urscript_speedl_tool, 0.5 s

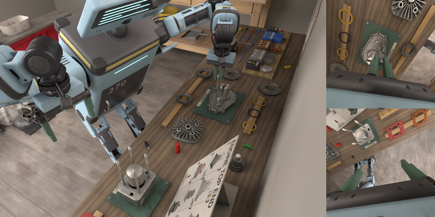R -271 455 460, 0 100 0, -68 0 -73, 110. L 218 619 891, 0 100 1, -92 -1 39, 14. Base. Camera 800, -3 67 75, 100 5 0

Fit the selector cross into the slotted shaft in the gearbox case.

speedl(in_tool([0.000, 0.000, 0.000, 0.00, 0.00, 0.00]), a=5) # right
rq_move(0) # right
speedl(in_tool([-0.117, -0.042, -0.012, 0.01, -0.01, -0.20]), a=5) # left
rq_move(254) # left
set_base([0.000, 0.000, 0.000])
